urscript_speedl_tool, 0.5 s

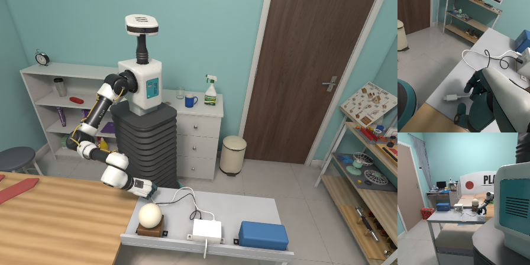R -206 811 704, -1 95 31, 100 -2 7, 12, tips 17 28 106, 17 67 108, 6 43 74, -10 40 66, -22 39 59. Base. Camera 842, 3 54 84, 100 -6 0

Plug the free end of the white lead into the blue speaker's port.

speedl(in_tool([0.006, -0.015, 0.022, 0.17, -0.01, -0.48]), a=5)
rq_move(223)
set_thumb([0.000, 0.000, 0.000])
set_index([0.000, 0.000, 0.000])
set_middle([0.000, 0.000, 0.000])
set_ring([0.000, 0.000, 0.000])
set_little([0.000, 0.000, 0.000])
set_base([0.000, 0.000, 0.000])
